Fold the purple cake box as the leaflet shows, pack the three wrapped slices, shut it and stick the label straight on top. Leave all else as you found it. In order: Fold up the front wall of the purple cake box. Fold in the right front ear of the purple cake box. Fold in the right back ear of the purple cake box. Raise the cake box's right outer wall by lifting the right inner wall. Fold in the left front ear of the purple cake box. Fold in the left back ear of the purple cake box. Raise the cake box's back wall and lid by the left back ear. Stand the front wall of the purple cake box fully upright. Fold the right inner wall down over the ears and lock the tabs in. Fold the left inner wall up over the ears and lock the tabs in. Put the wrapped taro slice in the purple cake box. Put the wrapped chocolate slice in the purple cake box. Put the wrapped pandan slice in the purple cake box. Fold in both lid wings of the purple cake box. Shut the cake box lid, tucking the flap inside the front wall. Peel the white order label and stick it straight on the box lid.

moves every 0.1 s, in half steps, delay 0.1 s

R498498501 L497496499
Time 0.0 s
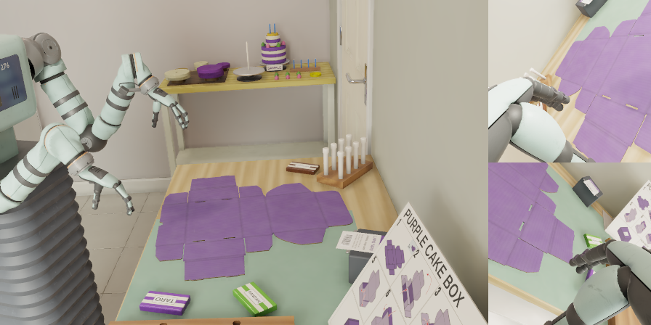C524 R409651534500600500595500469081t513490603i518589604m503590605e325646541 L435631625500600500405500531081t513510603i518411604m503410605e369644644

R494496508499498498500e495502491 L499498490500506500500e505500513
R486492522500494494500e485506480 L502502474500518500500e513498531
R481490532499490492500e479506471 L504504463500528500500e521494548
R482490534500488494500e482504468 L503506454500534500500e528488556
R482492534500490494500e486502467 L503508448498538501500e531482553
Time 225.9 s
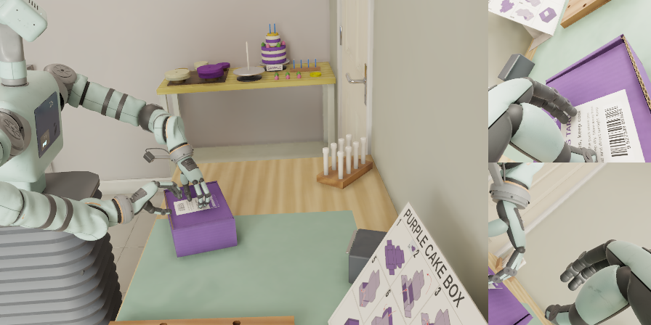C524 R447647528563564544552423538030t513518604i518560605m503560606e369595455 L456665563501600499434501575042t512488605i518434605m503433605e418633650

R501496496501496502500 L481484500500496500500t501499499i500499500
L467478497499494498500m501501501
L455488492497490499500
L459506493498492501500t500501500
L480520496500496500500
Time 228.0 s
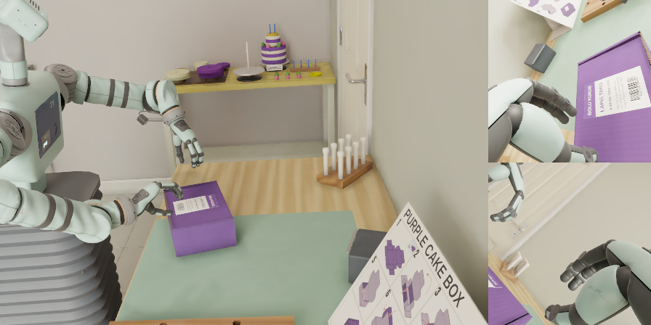C524 R447647526561564547551423539030t513518604i518560605m503560606e368593455 L451645585500600499428501570042t513488605i517434605m503433606e418624671

hold
hold
hold
R495496504
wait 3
R499486490500508500500t500495500i500505500m500505500 L493486515t500505500i500494500m500495500
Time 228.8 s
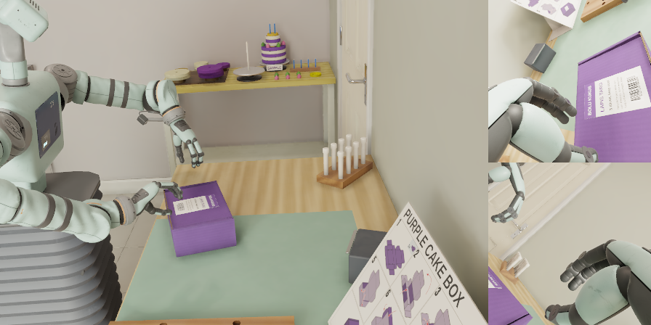C524 R447647527561564547551424539030t513518604i518560605m503560606e368593455 L451645585500600500428501570042t513488605i517434605m503433606e418624671

R499476479500516500500t500489500i500511500m500511500 L487476530t500511500i500489500m500490500
R497474478500518500500t500485500i500514500m500515500 L484474533i500489500m500490500
R498474475500518500500i500511500 L486476532
R500472475499520498500t500493500 L488474532
R500472475499520498500 L488474532
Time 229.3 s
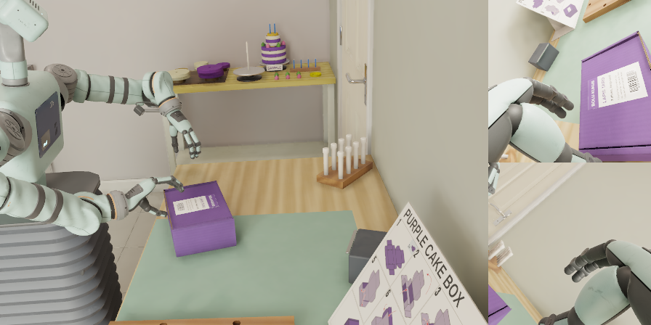C524 R447641520567564537557424531058t513504605i518574605m503575606e364587455 L448640592501600499428501570063t513498605i518423606m503423606e417620677

R500474475500518500500 L486474532
R498474475500518500500 L486474532e491490524
R498476477500518500500 L487476530
R499480484500514500500 L488480525
R499486492499508498500 L493486515
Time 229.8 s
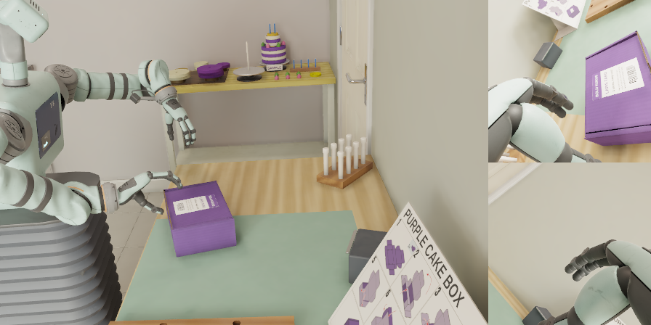C524 R448635512572565525561424520060t512503605i518575605m503576606e360580456 L445633600501600499428501570064t513499605i518422605m503422606e414616684

hold
hold
L499498503
hold
hold
